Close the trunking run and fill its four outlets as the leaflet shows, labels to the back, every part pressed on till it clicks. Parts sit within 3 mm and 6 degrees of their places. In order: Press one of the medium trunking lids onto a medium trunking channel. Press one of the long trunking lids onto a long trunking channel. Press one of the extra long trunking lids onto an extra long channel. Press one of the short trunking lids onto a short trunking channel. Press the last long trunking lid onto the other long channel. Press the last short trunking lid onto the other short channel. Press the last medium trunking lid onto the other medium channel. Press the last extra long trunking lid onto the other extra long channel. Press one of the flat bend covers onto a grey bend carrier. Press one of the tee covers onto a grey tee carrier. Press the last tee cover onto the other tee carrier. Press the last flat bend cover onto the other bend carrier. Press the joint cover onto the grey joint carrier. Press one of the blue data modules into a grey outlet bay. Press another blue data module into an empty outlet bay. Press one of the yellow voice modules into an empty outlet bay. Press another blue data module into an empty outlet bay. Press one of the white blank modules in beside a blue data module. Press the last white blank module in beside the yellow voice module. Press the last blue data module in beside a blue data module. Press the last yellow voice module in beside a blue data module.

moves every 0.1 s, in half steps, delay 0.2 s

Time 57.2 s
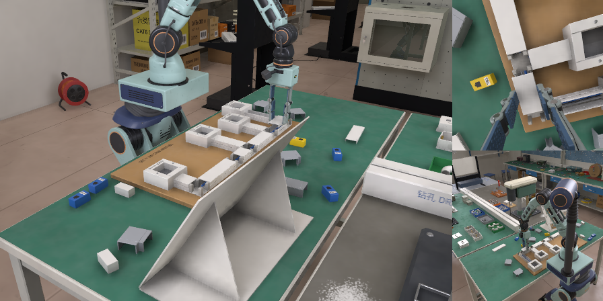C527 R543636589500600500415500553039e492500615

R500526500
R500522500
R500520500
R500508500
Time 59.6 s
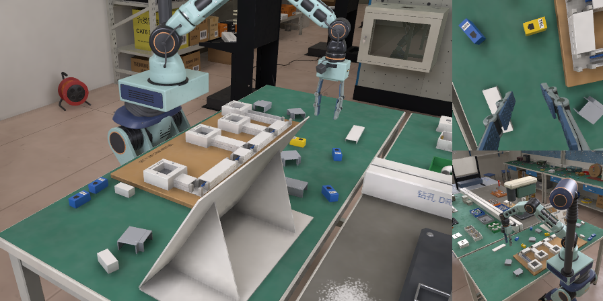C527 R592629591499600500412499547055e516523615

R595512501
R567528501500498496500
R541538499
R521524500
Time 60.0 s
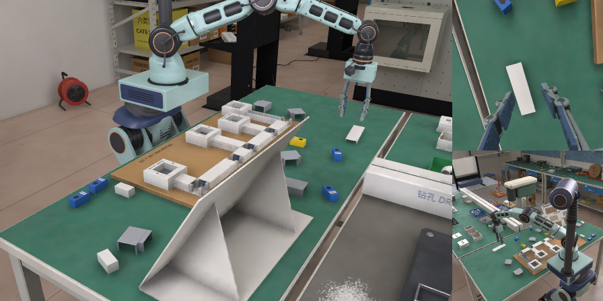C527 R611632591499600500411499546055e528545611

hold
hold
R500500500500500500500
hold
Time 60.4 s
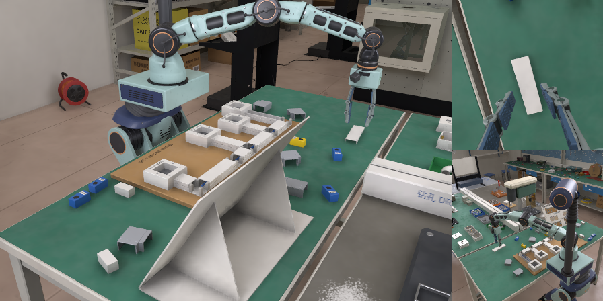C527 R614635591500600500411500545055e529549610

hold
R499526498
R497550499
R498554501
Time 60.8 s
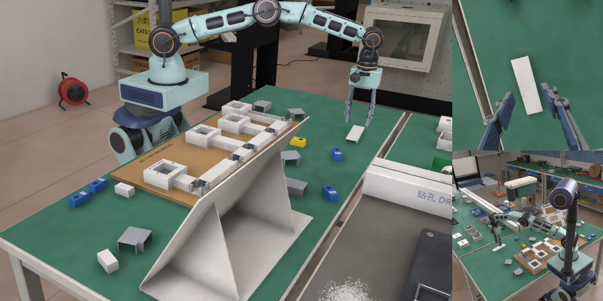C527 R614637591500600500411500545055e530550610

R501538502
R500520500
hold
hold
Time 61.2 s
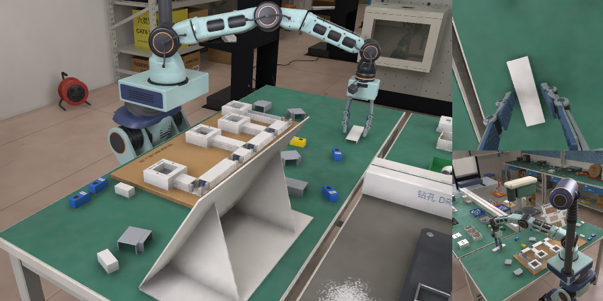C527 R614646591500600500411500545055e531554610

hold
R500500500500500500473
hold
hold
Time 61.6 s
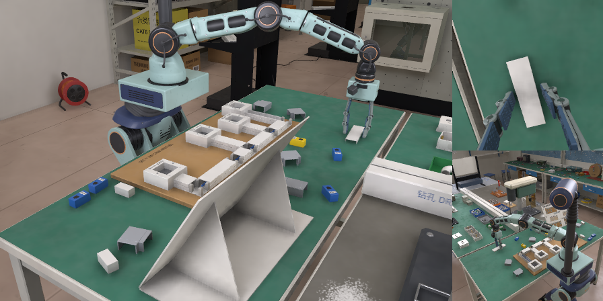C527 R613646591500600500411500545054e531553610

hold
hold
hold
R500496500
